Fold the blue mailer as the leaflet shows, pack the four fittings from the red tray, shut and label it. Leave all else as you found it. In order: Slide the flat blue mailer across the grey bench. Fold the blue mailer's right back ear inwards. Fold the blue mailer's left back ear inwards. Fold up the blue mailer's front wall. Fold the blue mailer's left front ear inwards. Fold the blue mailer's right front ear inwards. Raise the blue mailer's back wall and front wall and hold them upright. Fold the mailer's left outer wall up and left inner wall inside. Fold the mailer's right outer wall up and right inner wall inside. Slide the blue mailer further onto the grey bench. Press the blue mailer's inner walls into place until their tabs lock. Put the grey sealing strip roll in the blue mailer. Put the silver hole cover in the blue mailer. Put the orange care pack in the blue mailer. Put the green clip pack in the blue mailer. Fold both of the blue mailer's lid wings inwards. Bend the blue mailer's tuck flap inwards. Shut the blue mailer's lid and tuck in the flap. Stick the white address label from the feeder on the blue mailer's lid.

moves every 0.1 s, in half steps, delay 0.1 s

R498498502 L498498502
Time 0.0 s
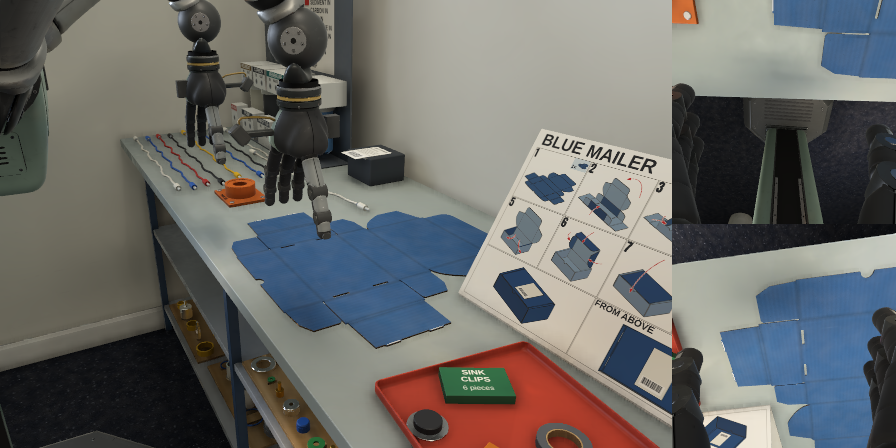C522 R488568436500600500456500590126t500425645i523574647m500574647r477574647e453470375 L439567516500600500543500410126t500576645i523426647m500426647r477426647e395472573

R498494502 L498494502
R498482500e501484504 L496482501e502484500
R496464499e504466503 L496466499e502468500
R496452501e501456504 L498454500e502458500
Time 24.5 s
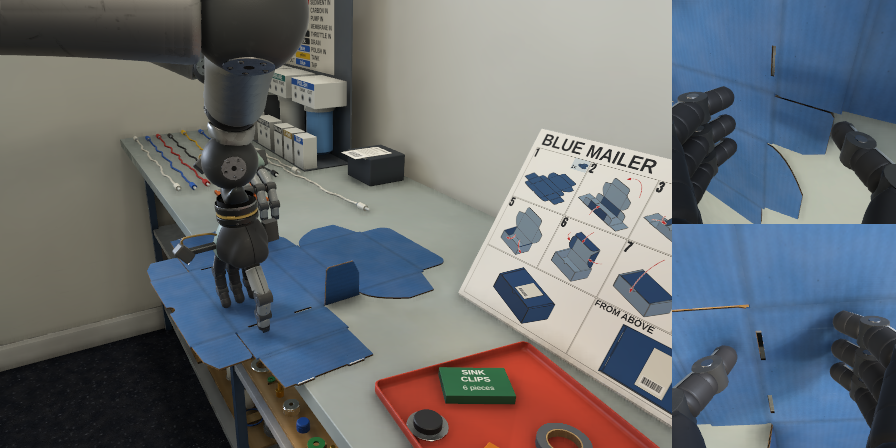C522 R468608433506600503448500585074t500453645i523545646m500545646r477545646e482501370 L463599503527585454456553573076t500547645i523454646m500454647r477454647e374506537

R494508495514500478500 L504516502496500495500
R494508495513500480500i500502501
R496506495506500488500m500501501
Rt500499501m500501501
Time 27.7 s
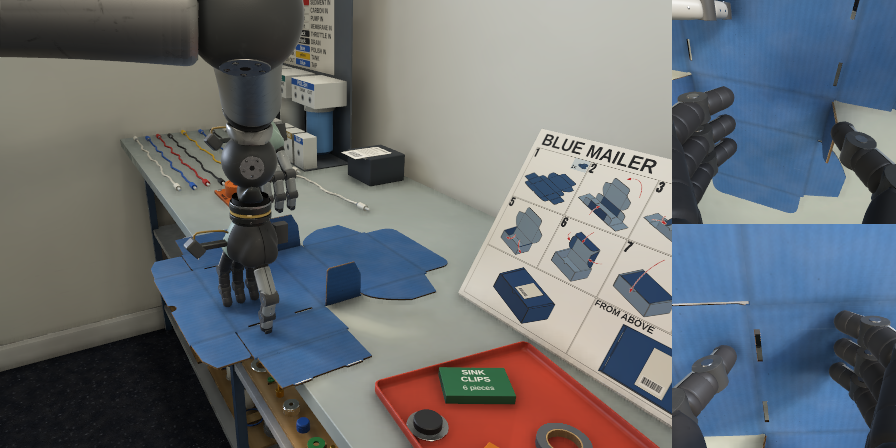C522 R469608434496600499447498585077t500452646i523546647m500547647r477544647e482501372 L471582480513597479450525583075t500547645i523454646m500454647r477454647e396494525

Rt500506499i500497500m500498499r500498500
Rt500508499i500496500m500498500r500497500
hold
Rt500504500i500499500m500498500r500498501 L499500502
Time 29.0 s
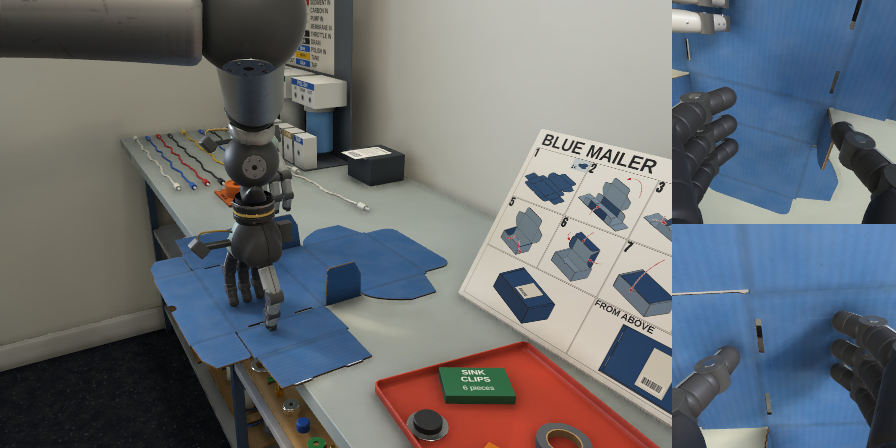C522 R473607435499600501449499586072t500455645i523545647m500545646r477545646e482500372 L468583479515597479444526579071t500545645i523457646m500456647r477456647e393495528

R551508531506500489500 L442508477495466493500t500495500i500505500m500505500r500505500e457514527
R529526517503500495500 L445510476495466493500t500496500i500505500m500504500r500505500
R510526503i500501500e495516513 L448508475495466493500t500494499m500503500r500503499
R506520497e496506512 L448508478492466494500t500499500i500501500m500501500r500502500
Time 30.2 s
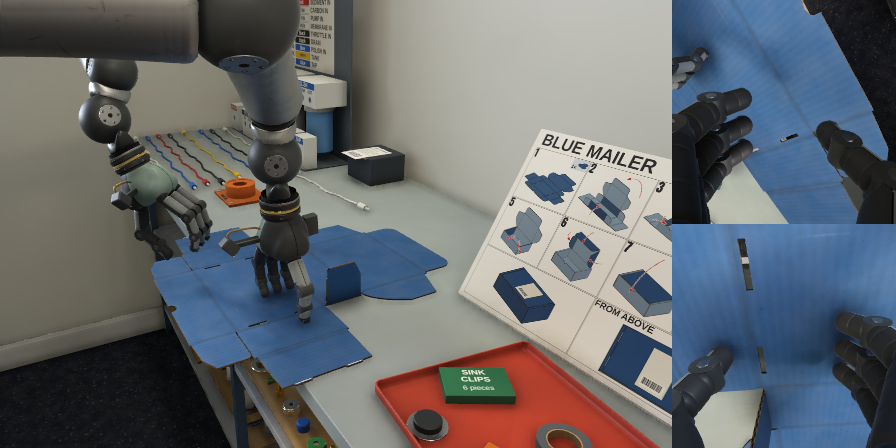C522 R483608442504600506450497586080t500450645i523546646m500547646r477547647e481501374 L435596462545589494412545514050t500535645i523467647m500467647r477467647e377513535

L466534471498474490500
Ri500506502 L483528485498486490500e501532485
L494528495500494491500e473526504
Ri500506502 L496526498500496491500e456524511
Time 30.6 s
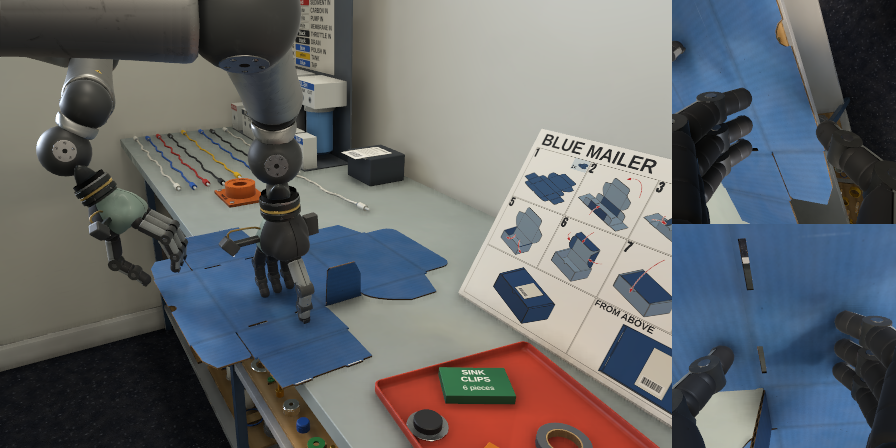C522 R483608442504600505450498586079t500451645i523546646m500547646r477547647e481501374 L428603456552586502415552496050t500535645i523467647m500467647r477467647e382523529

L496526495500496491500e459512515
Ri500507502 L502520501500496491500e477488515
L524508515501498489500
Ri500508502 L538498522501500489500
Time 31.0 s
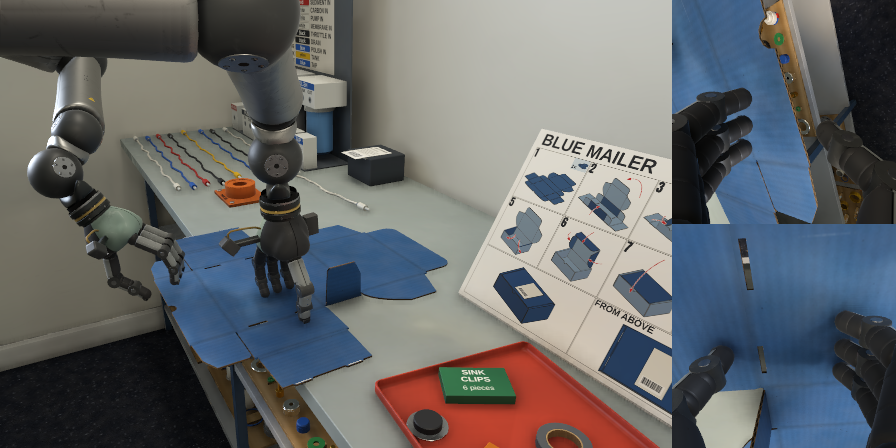C522 R483608442504600505450497586079t500451645i523546646m500547646r477547647e481500374 L427609456557582505418557494050t500535645i523467647m500467647r477467647e375526532

Rt500499500 L527496517
Ri500508502 L509498505499502497500t500499500
R502520496497502492500i500508502
L503498499
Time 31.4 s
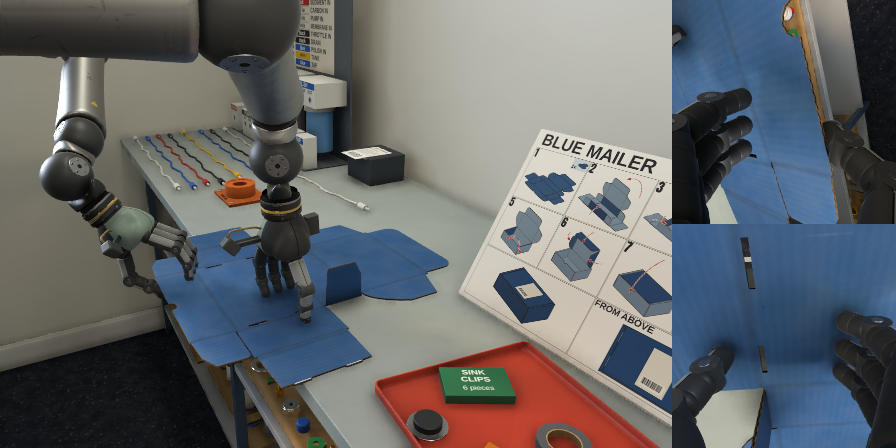C522 R483608442504600506450497586079t500451645i523547647m500547646r477547647e481500374 L432609459561579505421561494051t500536645i523467647m500467647r477467647e378519533

R501520498t500499499 Lt500497500
Ri500508501
L501496498
L505486498498500504500
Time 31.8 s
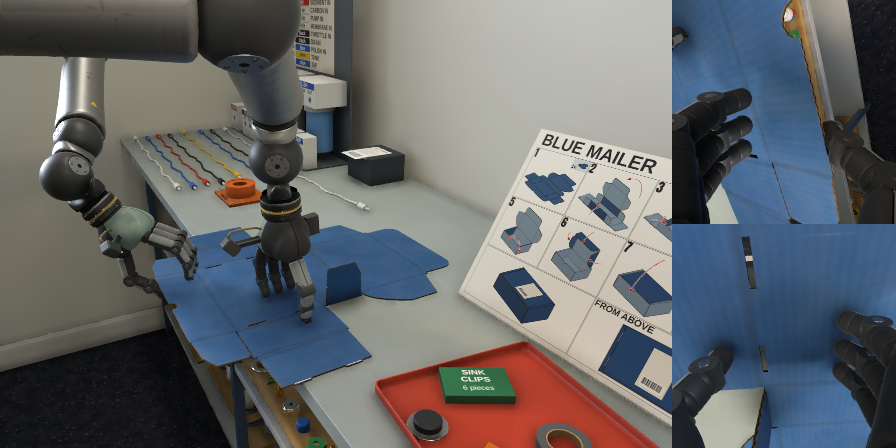C522 R483608442504600506449497586080t500450645i523548647m500547646r477547647e481500373 L432609459561579505421561494051t500536645i523467647m500467647r477467647e378519533

L508476502498500508500t500496500
L509472509500500509500e498520495
Rt500500501 L511470510501498507500e529498488
L511470506500498509500t500495500e543482486
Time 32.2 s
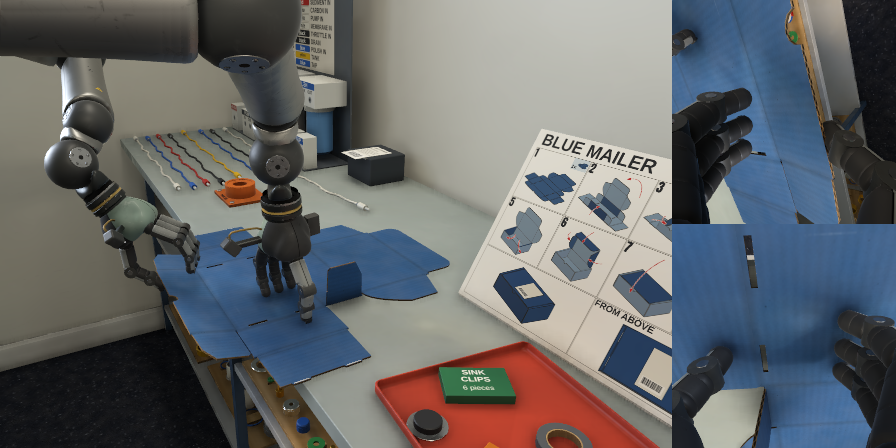C522 R484608442505600507450497586080t500450644i523549647m500547646r477547647e482501373 L433605459558582504419558494052t500537645i523467647m500467647r477467647e375523533

Ri500506501 L512470506499500511500t500494499e547466484
Rt500501500 L528466515499500520500t500493499e556442484
L551458527500498531500e562424480
Ri500505501 L573466538499498536500t500493499e550430481
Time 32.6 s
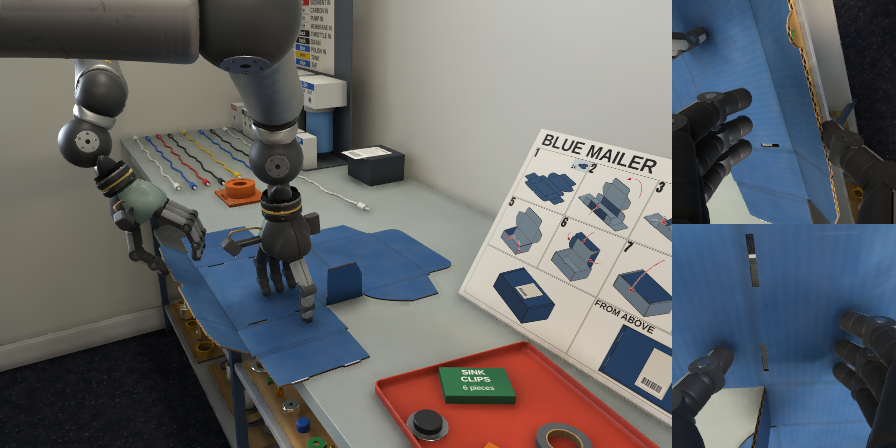C522 R484608442505600506450497587080t500450645i523550646m500547646r477547647e481501374 L436599461550586503414550494052t500537645i523467647m500467647r477467647e385516531

Ri500503501 L585488544499498538500t500493499e542456479
Ri500501502 L582522542498498535500t500492499e541490474
Ri500500502 L571550537498500530500e546510463
Ri500499502 L543546525499500520500t500494499
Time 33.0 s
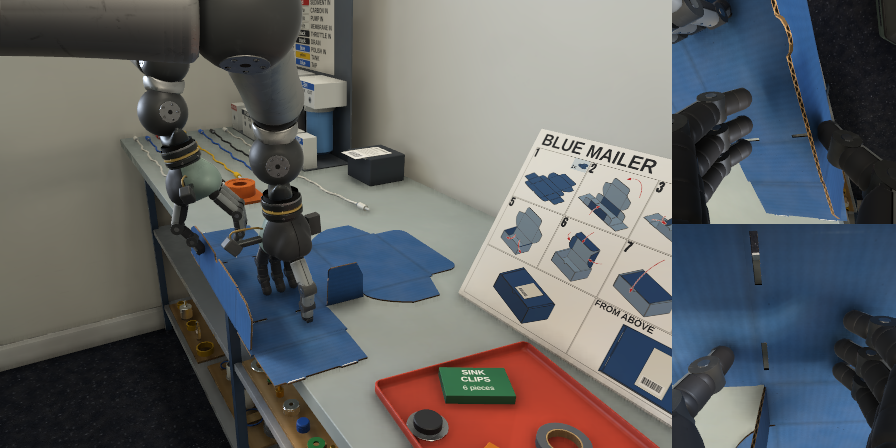C522 R484608442506600507451497587079t500451645i523552646m500547646r477547647e481500374 L452597469526597502404526492049t500534645i523467647m500467647r477467647e394506526

Ri500498502 L513520509
Rt500500501 L476490499t500496500
Ri500497502 L441466492t500496500e477474522
Ri500496502 L414472496500500496500t500499500e463464533
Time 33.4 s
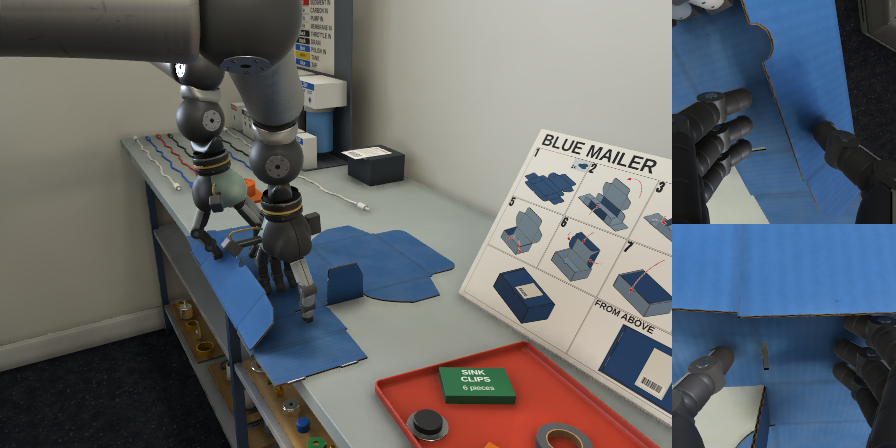C522 R484608442506600507451497587079t500451645i523552646m500547646r477547647e481500374 L455600471516599501402516492046t500531644i523467647m500467647r477467647e398507523

Ri500495502 L400494507501500494500t500501500e444484543
L401512530502500492500t500503500e420504553
Ri500494502 L414518552500500491500t500504501e397514555
L444514543e421506540
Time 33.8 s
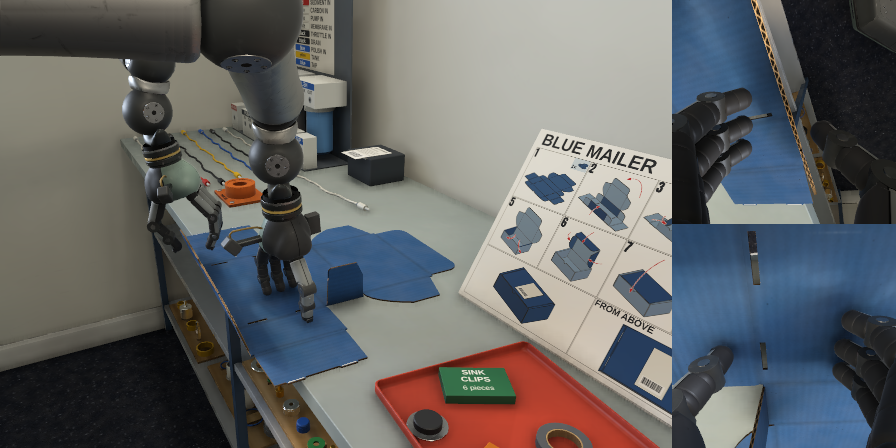C522 R484608442506600507451497587080t500450645i523551647m500547646r477547647e481500374 L436598474521598502403521492046t500531644i523467647m500467647r477467647e386503532

Ri500494501 L477504518501500498500e469500516
Rt500501499i500494501 Lt500502500
hold
hold
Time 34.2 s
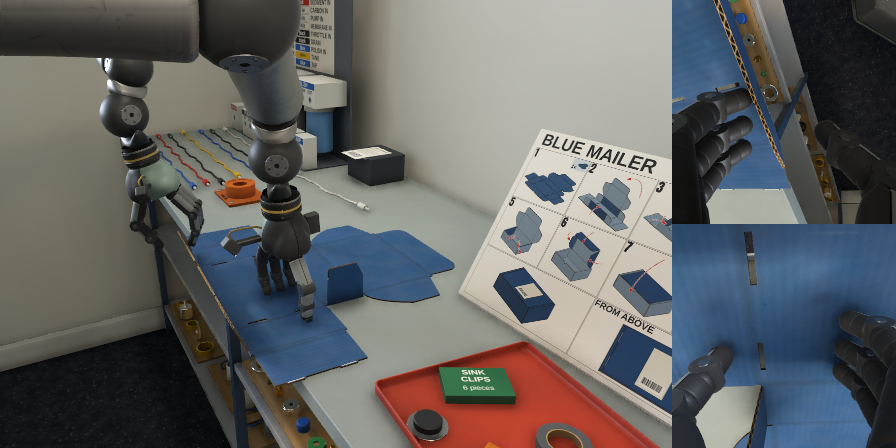C522 R484608443506600507451497587080t500450645i523550646m500547646r477547647e481501374 L428600480524597502403524492049t500534645i523467647m500467647r477467647e375504537

Ri500493502
L501500498
Ri500492502
hold
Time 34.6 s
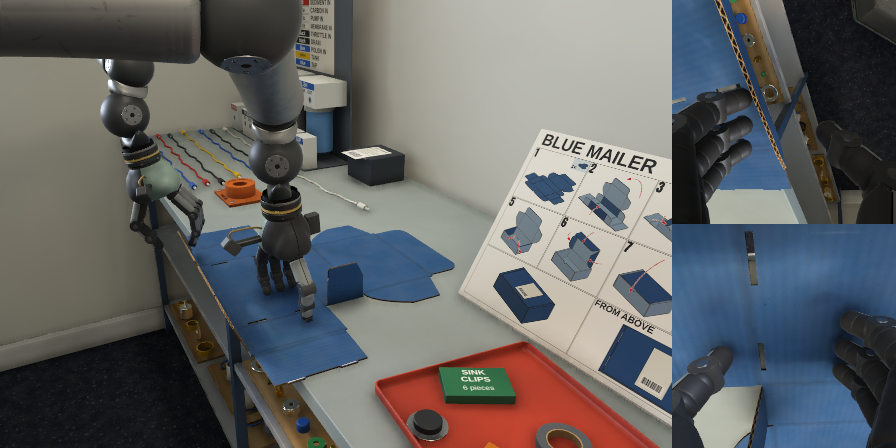C522 R484608443506600507451497587080t500450644i523550646m500547646r477547647e481501374 L428600480524597502403524492050t500535645i523467647m500467647r477467647e376504537

Ri500491502
Rt500501501
hold
Ri500490502 L512496508500504500500
L537492528500508500500
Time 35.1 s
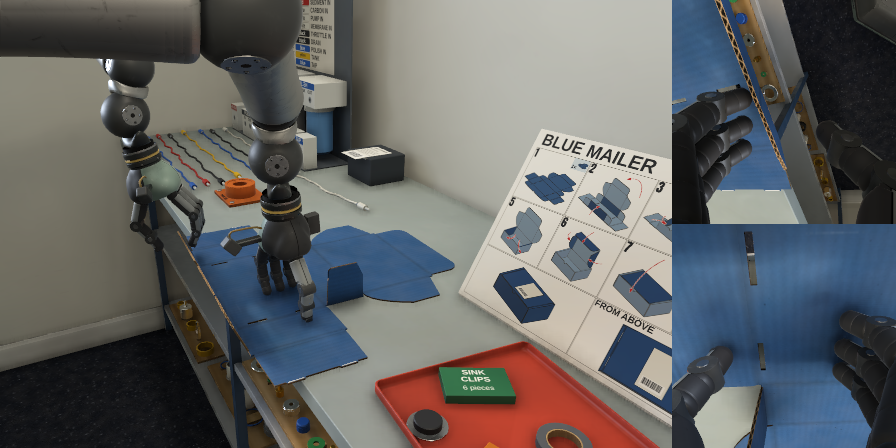C522 R484608443506600507451497587080t500450645i523550646m500547646r477547647e481501374 L429600480524597502403524492050t500535645i523467647m500467647r477467647e376504537

L559486542500508500500
Rt500502500i500490502 L570480534499504502500
L573480515498502504500
Ri500490502 L574486491500500504500t500499500e562486471
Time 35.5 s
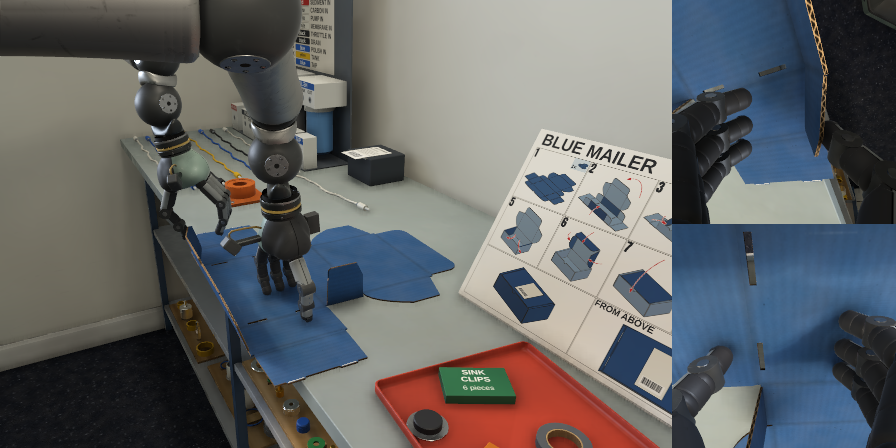C522 R484608443506600507451497587080t500450645i523549646m500547646r477547647e481501374 L442596487523597500403523497051t500536645i523467647m500467647r477467647e376502537

Ri500489502 L569492466501500507500
L555498445501500512500t500498500
Rt500502500 L535508433500500513500t500497500
L515516424500500513500
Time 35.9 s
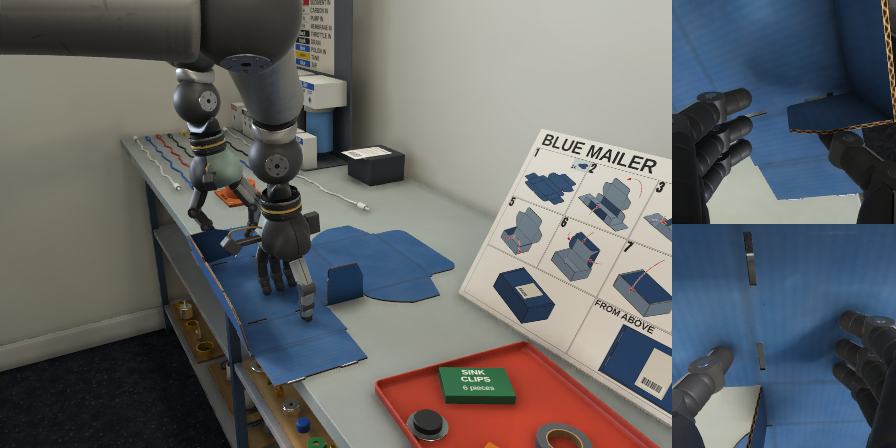C522 R484608443506600507451497587080t500450645i523549647m500547646r477547647e481500374 L455596479516599500401516497051t500536645i523467647m500467647r477467647e392500528

L497522428502500514500
L481526441502500514500t500498499e545512456
Ri500488501 L475524458499500511500e528502472
L483512480499498506500e515498485
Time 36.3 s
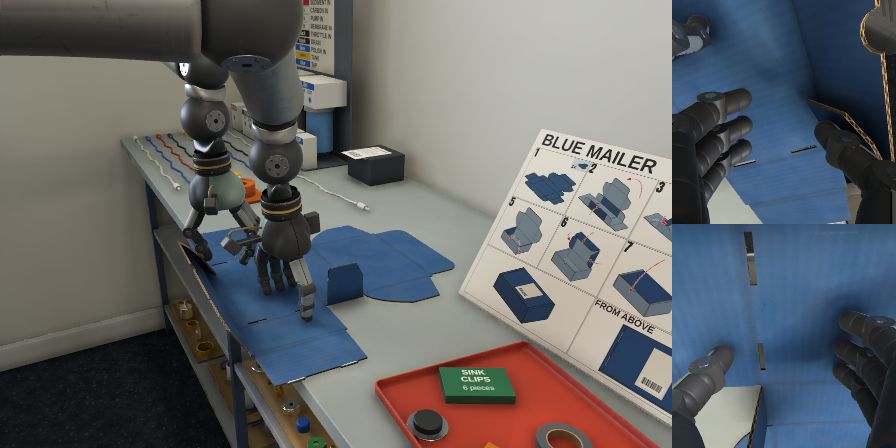C522 R484608443506600507451497587079t500450645i523550647m500547646r477547647e481500374 L453601465505600500400505497048t500533645i523467647m500467647r477467647e405503517

Ri500487501 Lt500501500
L498500499500500500500
L502490505t500503501e498484504
L507460522500500496500e490464515
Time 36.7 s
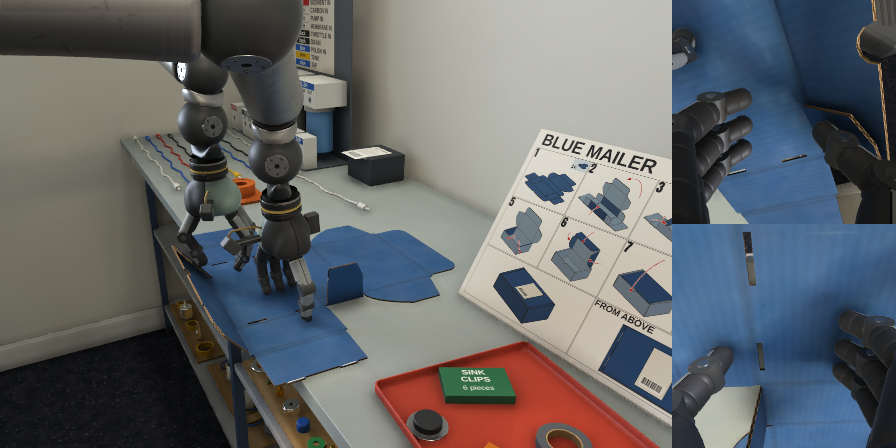C522 R484608443506600507451497587080t500450645i523549646m500547646r477547647e481500374 L452602463503600500400503497047t500532644i523467647m500467647r477467647e407503516

Ri500487501 L508434533500500491500t500504501e473454531
L499424533500500491500e464452535
L492434525500500491500t500501500e468450526
L492466512e486470511
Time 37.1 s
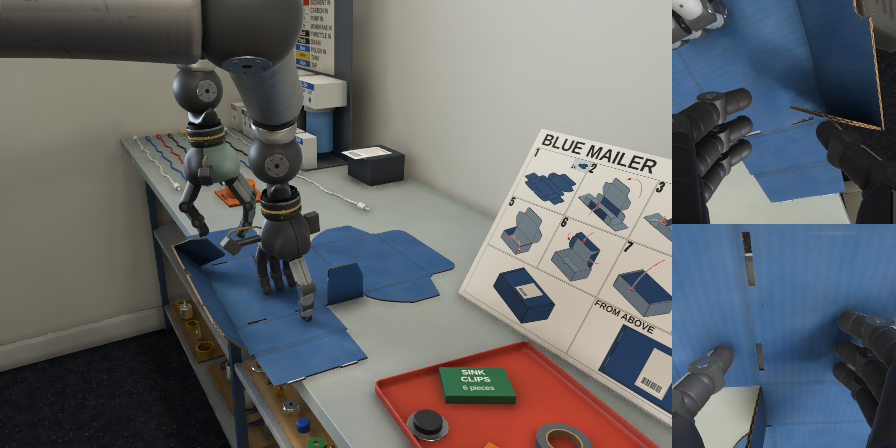C522 R484608443506600507451497587080t500450645i523548646m500547646r477547647e481501374 L452588470510600500401510497050t500535645i523467647m500467647r477467647e401493521

hold
Rt500502500
Ri500487502
hold
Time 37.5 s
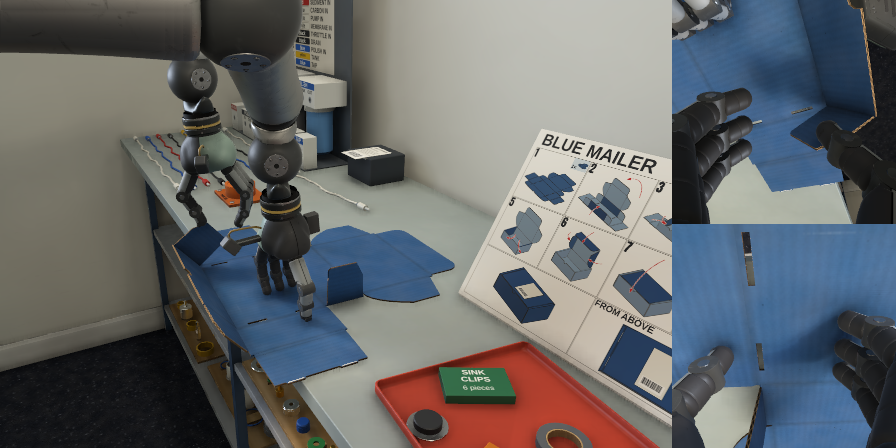C522 R484608443506600507451497587079t500450645i523548646m500547646r477547647e481500374 L452585471511599500401511497050t500535645i523467647m500467647r477467647e399489523

hold
hold
R504480488495510497500t500503500i500490501m500499500r500499499 L505494516501526503500t500501500i500499500m500499500r500499500
R509444487498522499500t500505500i500493500m500495500r500496499 L508490533503550504500t500504500i500495500m500495500r500496500
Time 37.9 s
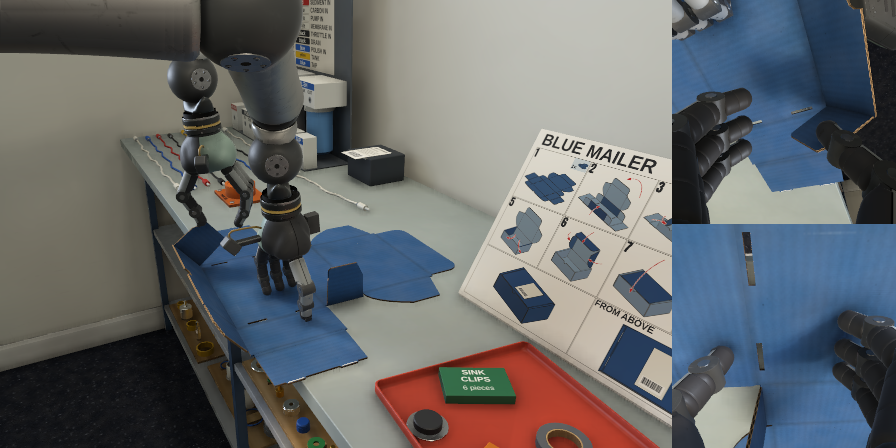C522 R484607442505600506452497588079t500451645i523546647m500547646r477547647e481500374 L452585471510599500401510500050t500535645i523467647m500467647r477467647e399489523

R507426481509536505500t500507500i500498499m500492500r500493500 L509486539502558501500t500508500i500492500m500492500r500492500
R499436463514548512500t500509500i500497499m500489500r500490500 L505486539502558501500t500510500i500489500m500489500r500490500
R497446453518556514500t500509500i500495499m500489500r500489500 L505486539504560502500t500512500i500489500m500488500r500489500e489476503
R497458449517556511500t500504500i500495500m500495500r500495500 L509490534505558503500t500512500i500488500m500488500r500488500
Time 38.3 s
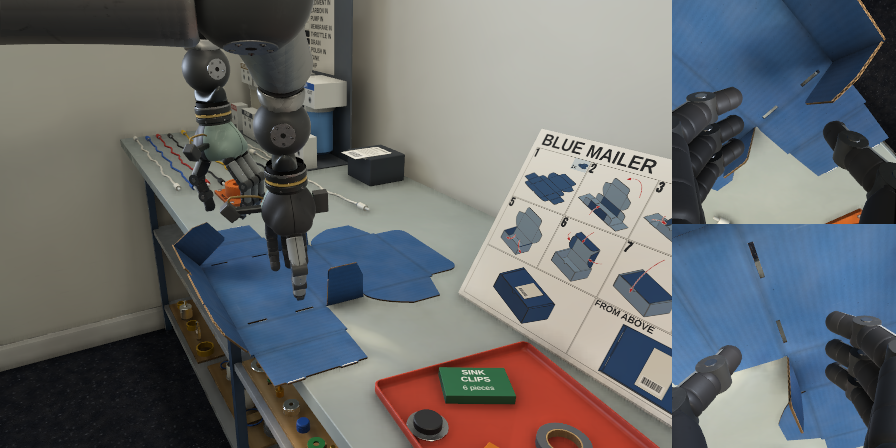C522 R485594437502599512481488597063t500458645i523539647m500539646r477539646e484496362 L454583480508600498410508542066t500542645i523458647m500459647r477459647e395486526

R496476439512558506500t500505500i500495500m500496500r500495500e500504412 L517500524507560504500t500513500i500488500m500488500r500488500
R488496435508558502500t500505500i500498500r500498500e496506426 L520514513507558504500t500513500i500488500m500488500r500488500
R484506431507558499500t500517497i500493499m500491499r500492499e491514426 L523520508508558502500t500513500i500488500m500488500r500488500
R479510433508556497500t500502500i500499500m500499500r500499500e489518431 L521518507510554503500t500513500i500489500m500489500r500488500
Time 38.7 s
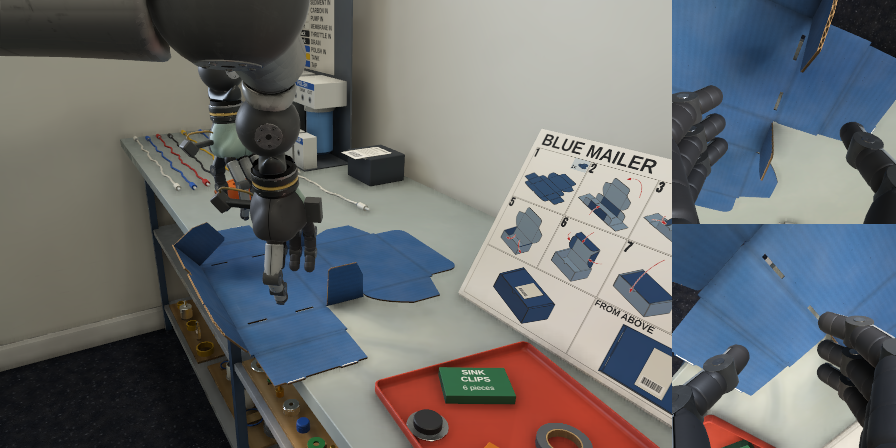C522 R484590424506598520526479594052t500464645i523534646m500534646r477534646e484496342 L458584485505600500438504578095t500556645i523444647m500444647r477444647e397483524

R455522447505544498500e492518460 L512508504506532501500t500512500i500489500m500489500r500489500
R426538464502532501500e497526492 L502502501502510501500t500512500i500489500m500490500r500490500
R413544477500526500500 Lt500507501i500492500m500491500r500492500
R418542484500522500500 Lt500505500i500495500r500495500
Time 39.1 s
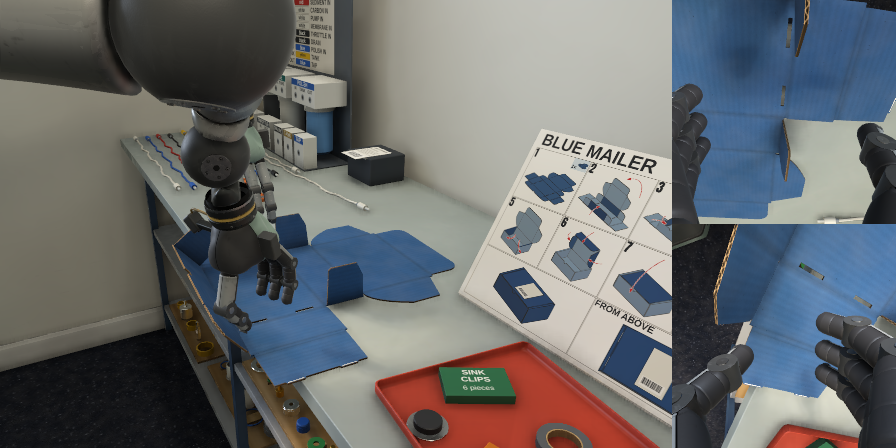C522 R472596413513597520553476581049t500466645i523533646m500532646r477533646e482501332 L461586486504600502455500589123t500571646i523429647m500430647r477430647e401482520

R461520507500512500500 Lt500504500m500498500
R505498525500504500500 Lt500503499r500499500
R514492521
L498506499
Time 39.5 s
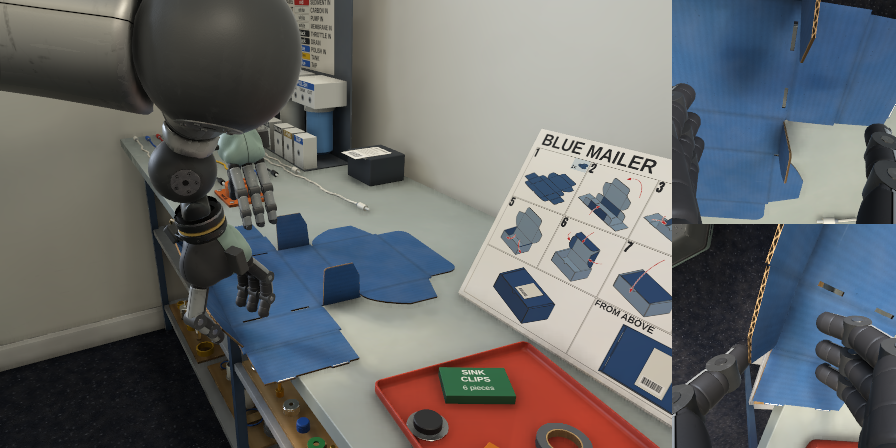C522 R467600415515597519560476576050t500465645i523533646m500533646r477533646e483505338 L461586486504600502455500589126t500575646i523426647m500426647r477426647e401482520

L497540496
R497498501 L498576495
L499588497
L499584497
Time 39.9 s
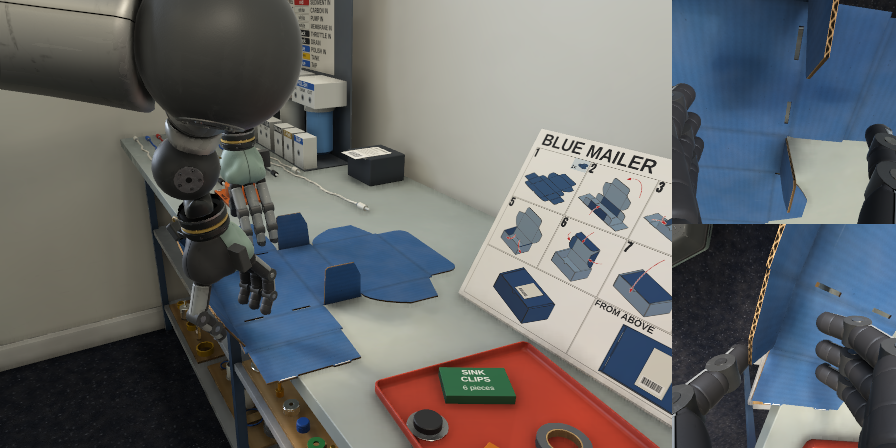C522 R467599415515597519560476576050t500465645i523533646m500533646r477533646e483505338 L461597485504600502455500589126t500575645i523426647m500427647r477426647e403488519

L498568499
L496550498e510530489
L496524498e508514493
L496514500e505510494
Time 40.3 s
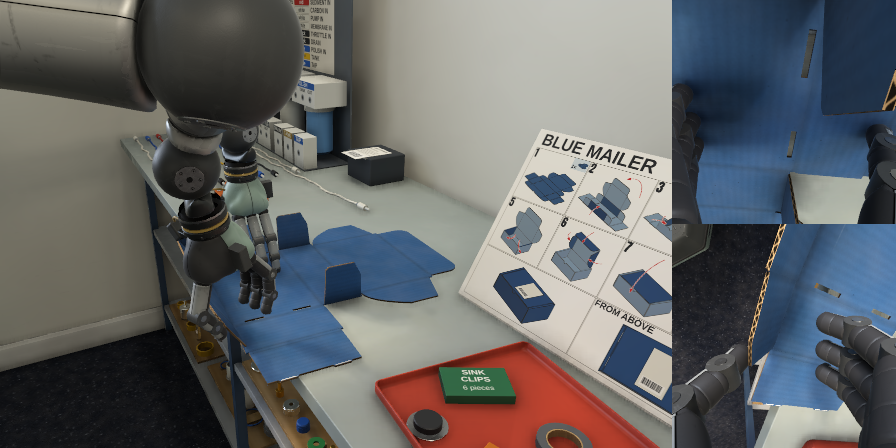C522 R467599416515597519560476576050t500465645i523533646m500533646r477533646e483505339 L461609485505600501455501589126t500576645i523425646m500426647r477426647e405497517

L496514500m500500499e509508491
hold
Li500502501
Lm500499500
Li500503501
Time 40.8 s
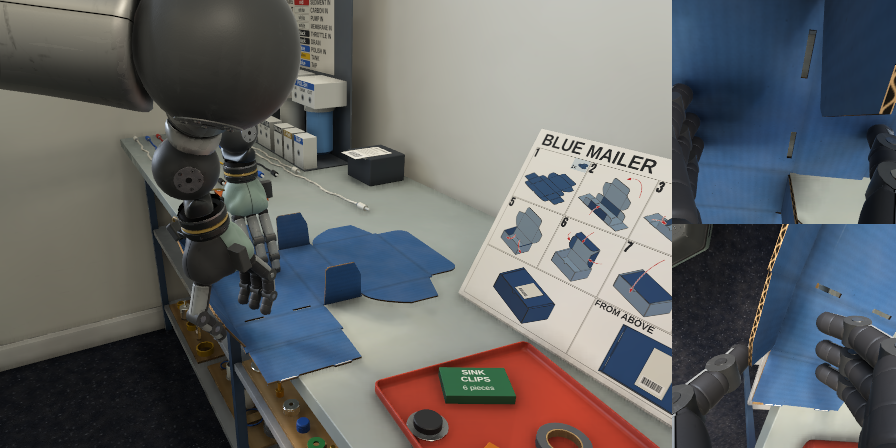C522 R467599416515597519560476576050t500465645i523533646m500533646r477533646e483505339 L461610485505600501455501589126t500576645i523425646m500426646r477426647e405497518

Lt500499501
R499498502
Lt500498501
Li500503501
Lr500501499
hold
R511492514498502499500 Li500504502
R529478540498506499500 Lr500499500
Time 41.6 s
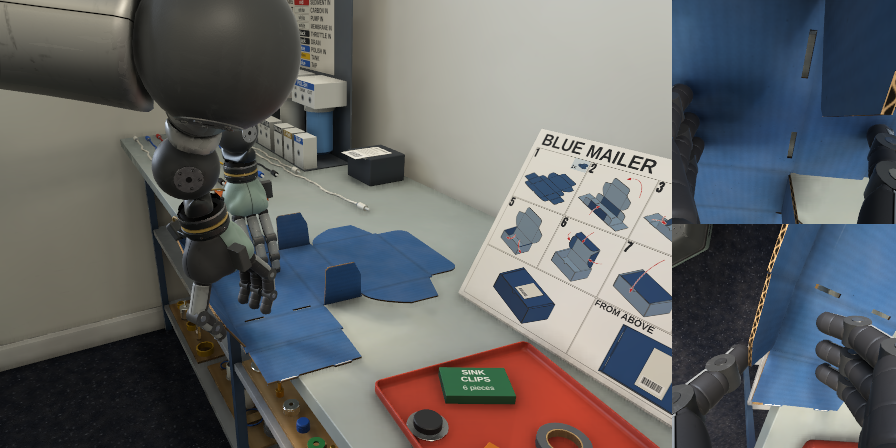C522 R467599416515597519560476576050t500465645i523533646m500533646r477533646e483505339 L461610485505600501455501589126t500576645i523425646m500426646r477427646e405497517

R538472561497508501500e508480554 Lt500497501
R535476572495504504500t500501500e506476571
R519486577495500506500 Li500505502
R496496577492500507500t500502500
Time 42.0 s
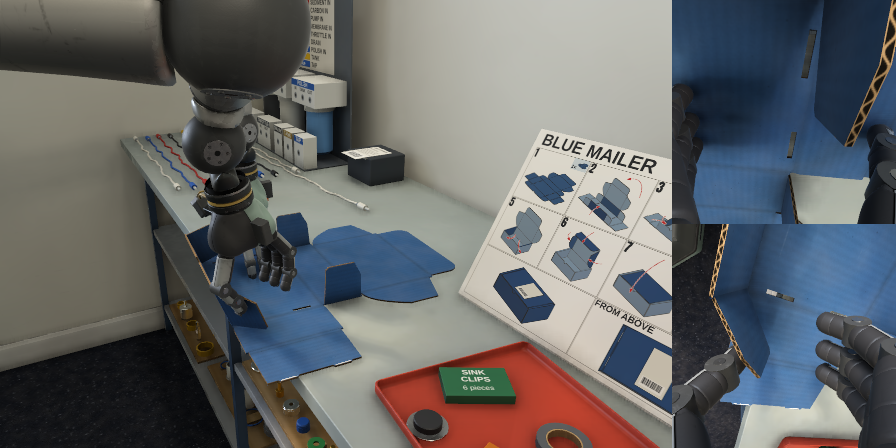C522 R474595427514598517563478575051t500464645i523533646m500533646r477533646e484501350 L461610485505600501455501589126t500576645i523425646m500426646r477426646e405497518

R472506571489500508500
R453516561489500508500
R440526546488500510500t500502500e481508585 L496514500504500500500i500506503m500500501
R439534522488500510500t500502500e481496571
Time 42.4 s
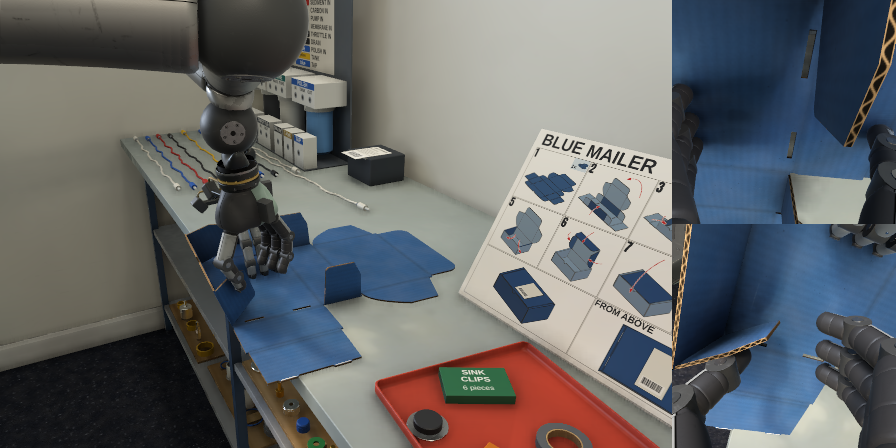C522 R469596443508599509564488576050t500465645i523533646m500533646r477533646e482502370 L461610485505600501455501589126t500576644i523425646m500426646r477426646e405497518

R453528507492500507500e487500543 Lt500497502
R479514501 Lm500501500
Rt500499500 L496514498i500507503
Lt500497501
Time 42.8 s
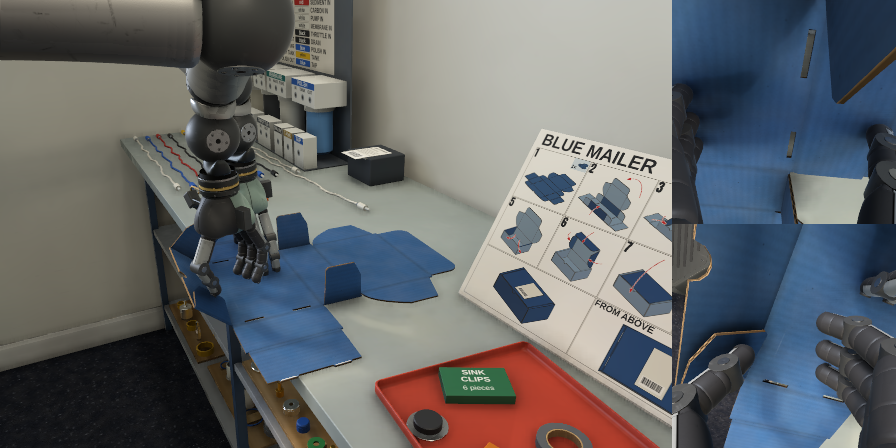C522 R459601446503600502564497577048t500468645i523533646m500533646r477533646e479502381 L461609485505600501455501589126t500576645i523425647m500426647r477426646e405497518

R507480495503502499500t500498500 Lt500496501i500507502
R522444484505502496500
R531422475508496493500t500503500i500497500m500497500r500497500e515438454 Le509508491
R527422469509488496500t500505500i500493500m500495500r500493500e512424446 Li500508503m500501500
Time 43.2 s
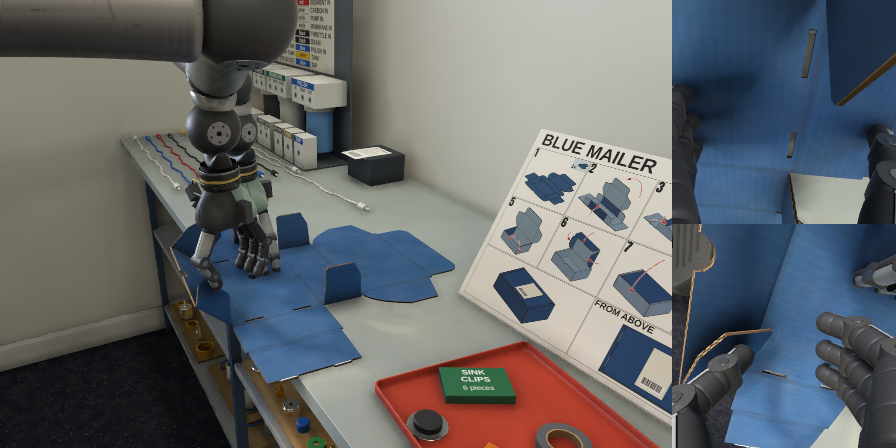C522 R461596444504600504565494576048t500467645i523533646m500533646r477533646e480499377 L461609485505600501455501589126t500576645i523425646m500426647r477426646e405497518

R530438473508476497500i500490500r500495500e510442442
R544460480507460499500t500505500i500495500m500495500r500495500e509468439
R556474484509448500500t500505500i500496500m500495500r500496500e506484440 Li500509503
R559480486509444500500i500498500m500495500r500496500e504486439
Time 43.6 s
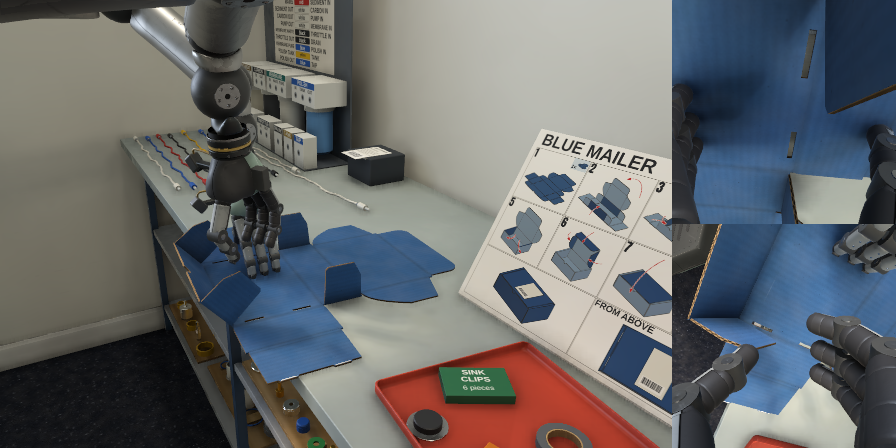C522 R469582439505599512549487586039t500471645i523525646m500528646r477527646e483487364 L461609485505600501455501589126t500576644i523425646m500426646r477426646e405496517

R559480486509444500500t500503499i500498500m500499500r500499500
R557478485509444500500t500510497i500494499m500495499r500495499 Lt500495502
R544482489506458501500t500501500i500499500m500499500r500500501
R521492495t500506499i500497500m500496500r500497500
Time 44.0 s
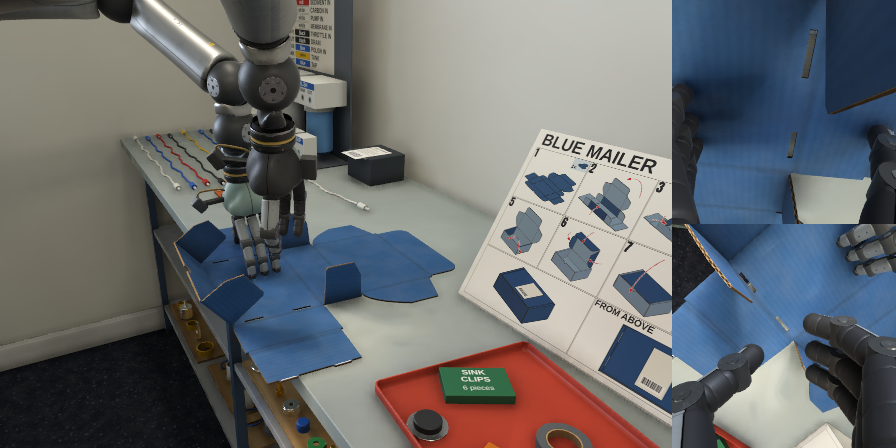C522 R482578436498598520509480598030t500476644i523523646m500524646r477524646e483484352 L461610485505600501455502589126t500576644i523425646m500426646r477426646e405497518

R504498500500496500500t500497502i500502501m500501501r500501501 Li500509504
Rt500497501
Ri500502500 Lt500494503i500510504
R511504513508498497500 L494516503504502502500
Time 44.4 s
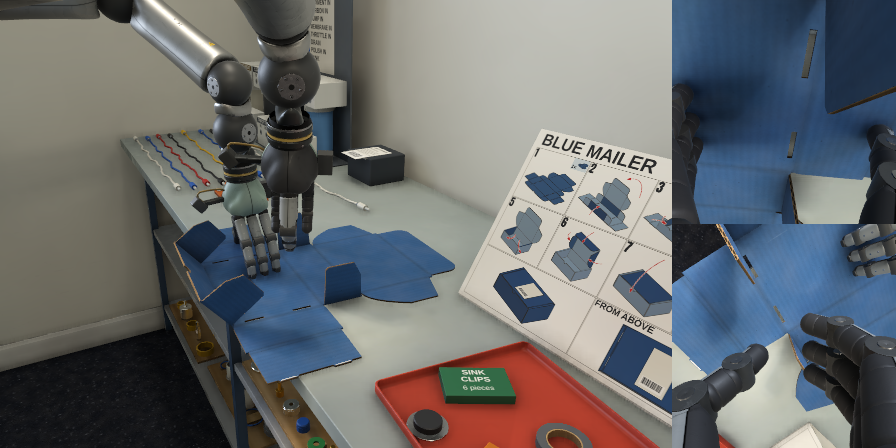C522 R485577436496598521500479598027t500478644i523522647m500522647r477523647e483484351 L461609485505600501455502589126t500576644i523425646m500426646r477426646e405497518

R536508535522492496500 L490520511504506502500
R557512547532488494500e502526483 L489520512504508500500
R563514553535486493500e502532483 L490522511i500511504
R562516555535486493500 Li500512504m500502501
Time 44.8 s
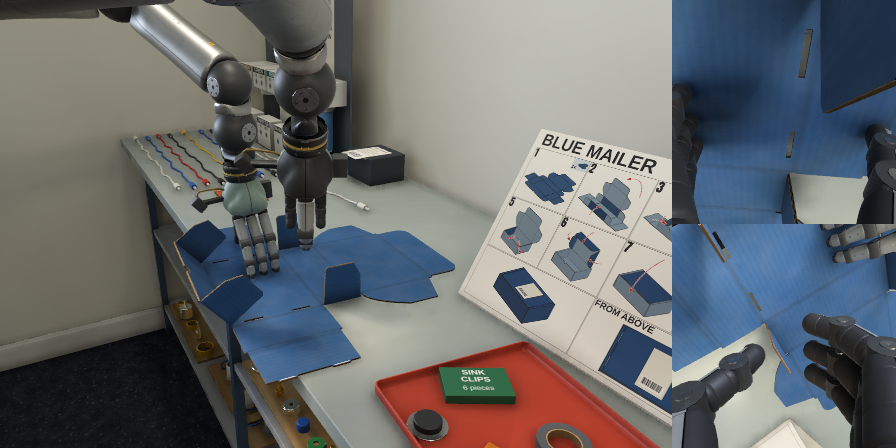C522 R492578442497594534495465594030t500476645i523523646m500523647r477523647e484487348 L461609486505600501457501590126t500575645i523424646m500425646r477426646e405496518

R560514554535488493500 Li500513504
R557516550535488493500 Li500514505
R551522545537490494500 Lt500496501m500503502
R536532530538492497500 Lt500497501i500515505
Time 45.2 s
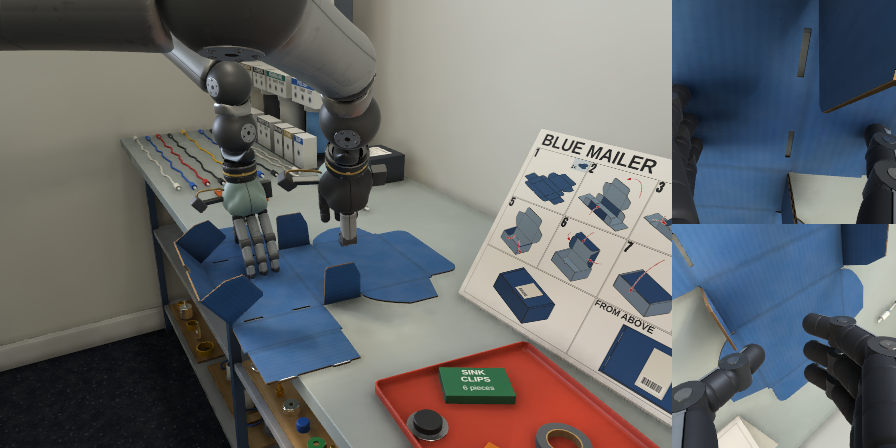C522 R505581453496582557483443581030t500476645i523523646m500523647r477523647e484496346 L461610486505600502457501590126t500575646i523423645m500425646r477425646e405496518

R520544510539494502500 Li500516505m500504502r500501501
R508552497536496505500e487570473
R503558495533498506500e484568483 Lt500497501i500517505
R494542495525498504500 Lt500497501i500517506m500504501
